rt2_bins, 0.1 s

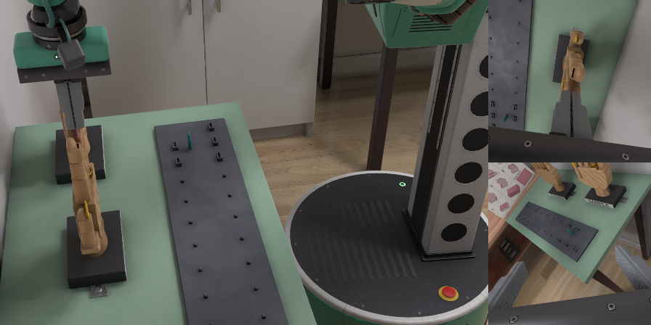R 457 8 262, 31 77 -55, 75 -56 -36, 110. L 668 526 256, 1 0 -100, 99 10 1, 1. Base. Camera 515 1314 787, -7 -78 -62, -100 9 0

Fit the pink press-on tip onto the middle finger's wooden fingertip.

0 128 128 128 128 128 128 0 128 128 128 128 128 128 223 128 128 128
